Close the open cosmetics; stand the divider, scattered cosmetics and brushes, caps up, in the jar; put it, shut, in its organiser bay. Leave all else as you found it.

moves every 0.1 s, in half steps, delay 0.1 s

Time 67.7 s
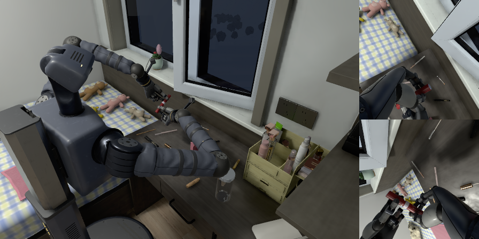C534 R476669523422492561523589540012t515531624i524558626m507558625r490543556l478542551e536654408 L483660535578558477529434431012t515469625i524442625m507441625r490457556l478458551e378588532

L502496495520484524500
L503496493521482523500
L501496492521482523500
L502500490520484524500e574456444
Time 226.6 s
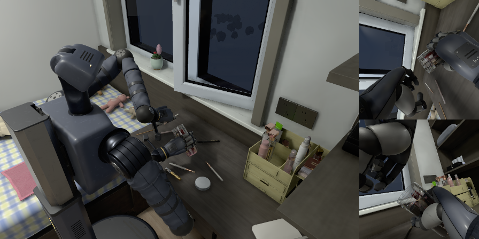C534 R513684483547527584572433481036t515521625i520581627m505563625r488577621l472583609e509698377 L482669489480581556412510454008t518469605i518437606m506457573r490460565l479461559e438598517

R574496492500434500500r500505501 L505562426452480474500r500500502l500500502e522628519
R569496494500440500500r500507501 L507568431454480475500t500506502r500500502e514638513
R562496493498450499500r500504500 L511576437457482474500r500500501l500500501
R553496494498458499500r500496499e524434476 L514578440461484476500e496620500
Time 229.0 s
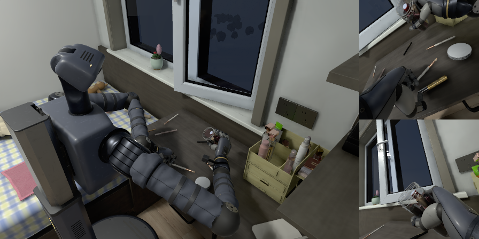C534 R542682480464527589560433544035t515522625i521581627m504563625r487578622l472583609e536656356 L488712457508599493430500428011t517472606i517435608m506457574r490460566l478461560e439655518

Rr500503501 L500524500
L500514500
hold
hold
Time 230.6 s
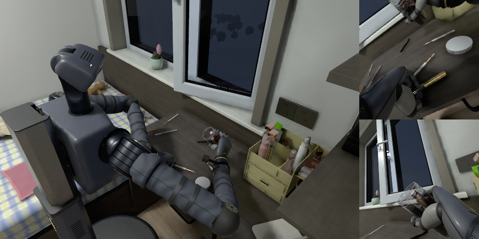C534 R542682480464527589560433544035t515522625i521581627m504563625r487577621l473582608e536656356 L488718457508599493430500428001t518466605i518442607m507457570r490460562l479461556e437659517

Rt500531493r500495500l501494501 Lm500500497r500500497l500500498
R497500501498502499500r500493499 L500496500m500500497r500500497l500500498
R489500506500508500500r500498500 L500488500
R478500510500516500500r500505501l501492501 L498476499m500500497r500499498l500499498
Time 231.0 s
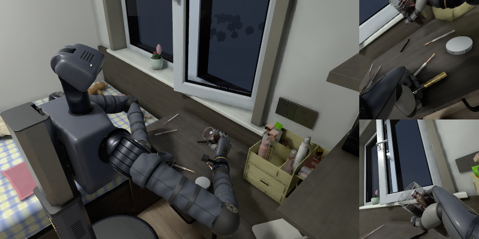C534 R542682481466527590561433543035t515522625i521581627m504563625r487573621l473583609e536656356 L488718457508599493430500428001t517466606i518443608m507456566r490460559l479460554e437658517

R473500512500520500500r500507501l501491501 L497460501
R473500512501522498500r500503500l501492501 L499448508502500501500
R475502511501524498500r500496499 L502430529507502503500m500499499r499499499l500499499e502452521
R475502513500526500500r500492499 L501414555514502504500e494432532
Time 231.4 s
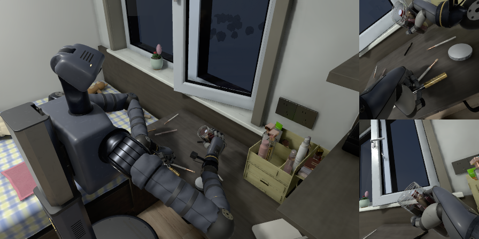C534 R537682483480527594567433533036t516522625i521581627m504563625r487579622l473582609e532663355 L488708459507600494430501429001t517466606i518443608m507456564r491459557l479459552e438655518

R472500514500528500500r500496500 L500408572522504505500e487422538
R467500514498532499500r500504501 L500410583527508508500m500499499r500498499l500499499e481418537
R465502515498538499500t499532492r500507501 L499414590531508510500e478400534
R463504518499542497500r500504500 L500416592531508510500e469384530
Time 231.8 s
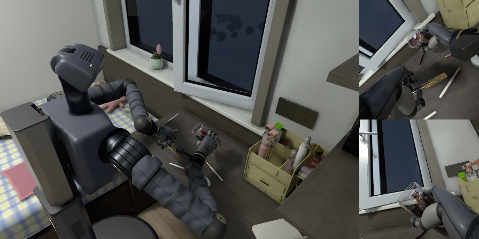C534 R531682486502527596573433517036t516522625i521581627m504563625r487576622l473582609e528672358 L488688476503599511427510433002t517466606i518443608m507455563r490458556l478458551e435639526

R459504523499548497500r500498499 L502416593532508512500e462396526
R452502524500552500500r500492499 L502418593533508515500e460416519
R448504527500554500500 L501422595533508515500e457412511
R450504528500554500500t499531493r500503501 L504426596534508518500e457404502
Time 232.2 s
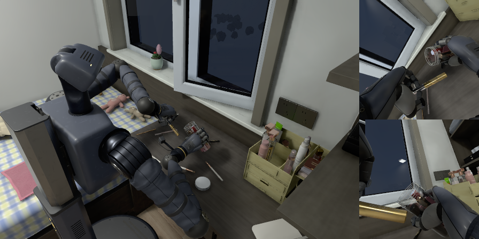C534 R523683491537527589574434490035t515522625i521581627m504563625r487574621l473582609e517690373 L488670498495594535421518441002t517466606i518443608m507455562r490457556l478458551e427616532

R452504529498552499500r500508501 L510428595535508520500e462420496
R454504528498546499500r500505500 L512440585532508521500e475446493
R463502523500534500500r500500499 L519470555526506516500
R473500516500524500500r501492499 L522496525519504511500
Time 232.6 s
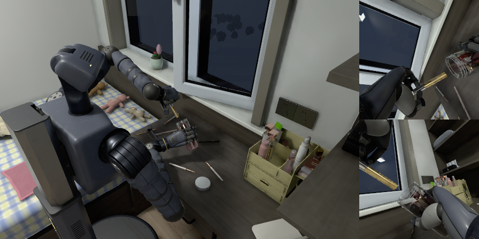C534 R514684496567527569565433464036t515521625i521581627m504563625r487579622l473582609e496705396 L490655518484581557415519450002t517466606i518443608m507455562r490457556l478458551e419599532

R485500509500512500500 L515504505510502507500
Rr500501500
Rt499532492r499507501 L500500500
Rr499505501
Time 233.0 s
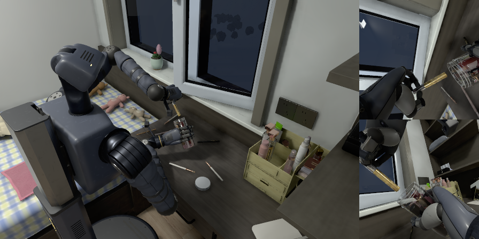C534 R511684497572527564562433459036t515521625i521581627m504563625r488575621l473582609e490706404 L492655520482576562414518452002t517466606i518443608m507455562r490457556l478458551e422598530

Rr499500500
Rr501493499
Rt499531493r501495499
Rr500503500
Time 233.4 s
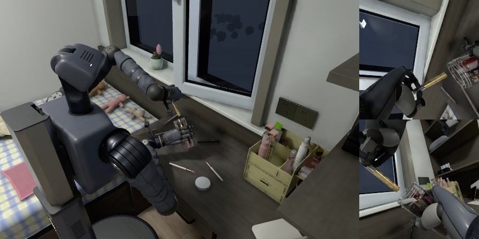C534 R511684498572527564562433459035t515522625i521581627m504563625r488574621l473582609e490706404 L492655520482576562414518452002t517466606i518443608m507455562r490457556l478458551e422599530

hold
hold
Rr500496500 L501502492504500502500
Rr501493499 L501504487507498503500
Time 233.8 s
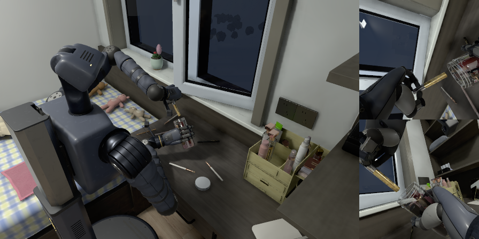C534 R511684498572527564562433459036t515521625i521581627m504563625r487578621l473582609e490706404 L492655520482576562414519452002t517466606i518443608m507455562r490457556l478458551e422599530

Rr500496500 L504508486
Rr500504501 L505510489
Rt499532492r500507501 L506510492
Rr500504500 L506512492
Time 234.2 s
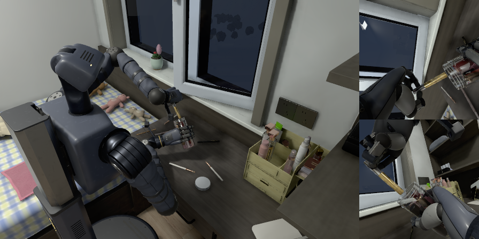C534 R511684497572527564562433459036t515521625i521581627m504563625r488576622l473582609e490706404 L493657517480574564414519452002t517466606i518443608m507455562r490457556l478458551e426599528

Rr500498499 L510518487
Rr500492499 L515524482
L516528479
Rt499531493r500503501 L516530479
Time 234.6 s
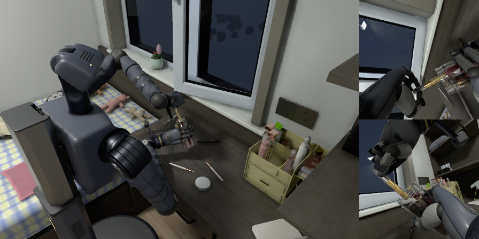C534 R511684498572527564562433459035t515522625i521581627m504563625r488573621l473582609e490706404 L496663514480574564414519452002t517466606i518443608m507455562r490457556l478458551e431603525

Rr500508501 L514528478
Rr500505500 L515528476e529514480
Rr500500499 L514526478
Rr500492499 L511524481
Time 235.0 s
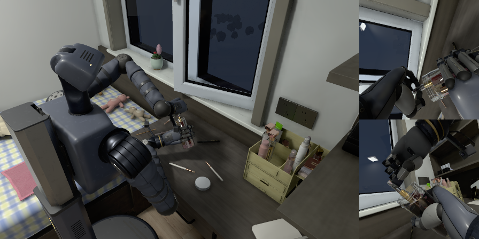C534 R511684498572527564562433459036t515521625i521581627m504563625r488579622l473582609e490706404 L499668509480574564414519452002t517466606i518443608m507455562r490457556l478458551e436606522

L505514489
Rr500501500
Rt499532492r500507501
Rr500505501
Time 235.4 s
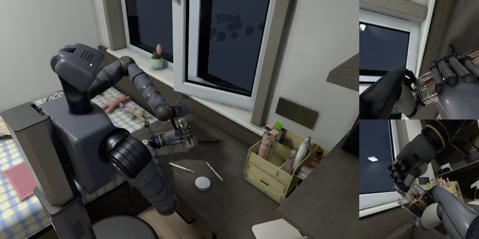C534 R511684498572527564562433459036t515521625i521581627m504563625r488575621l473582609e490706404 L500671507480574564414519452002t517466606i518443608m507455562r490457556l478458551e439608520

Rr500501500
Rr500493499
hold
Rr500501500
Rr500507501
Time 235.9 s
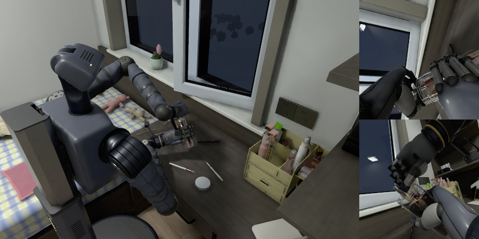C534 R511684498572527564562433459035t515522625i521581627m504563625r488573621l473582609e490706404 L500671507480574564414519452002t517466606i518443608m507455562r490457556l478458551e439608521

Rt499531493r500505500
Rr500500499 Lt501496498i501505497
Rr500492499 Lt500499499i500502499
Lt500501500i500499500
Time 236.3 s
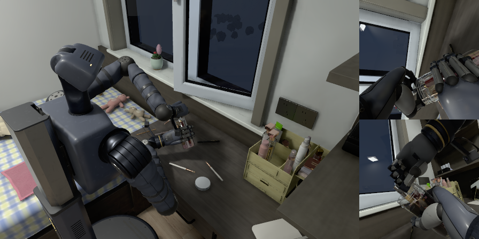C534 R511684498572527564562433459036t515522625i521581627m504563625r488578621l473582609e490706404 L500671507480574564414519452002t517466606i518443608m507455562r490457556l478458551e439608521

Rr500501501 Lt500502500i500498500
Rt499532492r500508501 Lt500504501i500497500
Rr500505500 Lt500505501i500496499
Lt500504500i499495500m500501505r500502504l501502503
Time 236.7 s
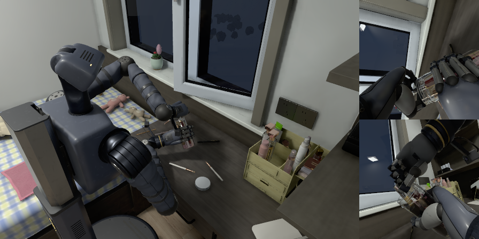C534 R511684498572527564562433459036t515522625i521581627m504563625r488577622l473582609e490706404 L500671507480574564414519452006t518468606i518440608m507455562r490457556l478458551e439608521

Rr500492499 Li499496500m500502507r500501504l501503504
R501498498501500503500 L499498502m500501508r500502507l500501504
R504496491505498509500r500499500 L492486512m500500506r500500504l500501502
R506494481510496518500r500507501 L480476524498496499500m500500504r500500503l500500502
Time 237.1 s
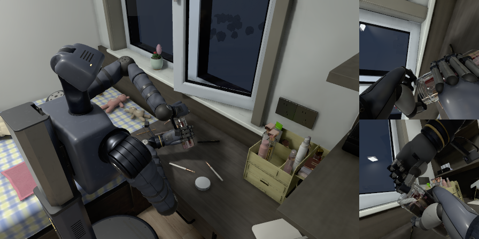C534 R512684497572527564562434459035t515522625i521581627m504563625r487573621l473582609e490706404 L500670508480574564414519452011t518472606i517435608m507457569r490459561l478460555e438608521

R508492473515494529500 L466484535487478494500m500500503r500500502
R510490467520492538500r500503500 L459502541477460487500r500501503l500500502e465514534
R515490467527490541500r500492499 L459522543473448483500r500500502e466528535
R516492465534490542500 L458532538470442480500r500500502l500500502e469524530
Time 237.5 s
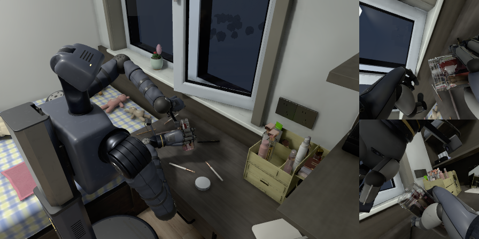C534 R513683492562533571576453456035t515522625i521581627m504563625r487579622l473582609e489707398 L494668514475581554424518438012t518472606i517434608m507457574r490459565l478460557e432608527

R514494465537490539500r500498500 L456540533471442476500r500500501e469512525
R513494466541490536500m500489496r500507501 L457544531477442474500l501500501e469498521
R513494466544488533500 L456548528480442471500e468492518
R513496466546490530500t499531493m500490497r500503500 L459552527482442468500l501501501e462512525
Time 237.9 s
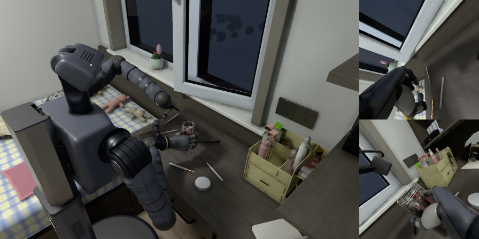C534 R516681485546527585589491455035t515522625i521581627m504563625r487576621l473582609e488707387 L484677521474594523461511409012t518472606i517434608m507456574r490460566l478460559e425611533

R513498466550492525500r500494499 L458556525485442465500e457536531
R510498467553492520500m500490496r500492499 L456562524490442465500e458548529
R510498469550492516500r500498500 L460568521493446466500
R511498470545494512500r500505500l501493501 L464570517497450468500
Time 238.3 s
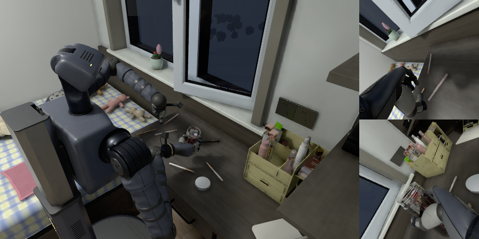C534 R518680479536501593590525465036t515522625i521581627m504564626r487574621l473582609e489705371 L476690526494600504507504400012t518472606i517434608m507456574r490460566l479461560e416617539

R509498476536496508500 L475562511501466478500
R506498481526496505500 L486548507500482489500
R503498488514498502500t499532492r500495500 L495526502
Rr501493499
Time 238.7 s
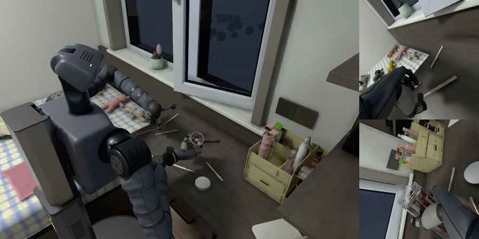C534 R520678473532476592589539479036t515521625i521581627m504563625r487578621l472582609e488702360 L470704529510599503534500406012t518472606i517434608m507456574r490460566l479461560e411629542

Rr500497500 L500500500
Rr500505501
Rm501489496r500507501l501492501
Rm501490496r500504500l501493501
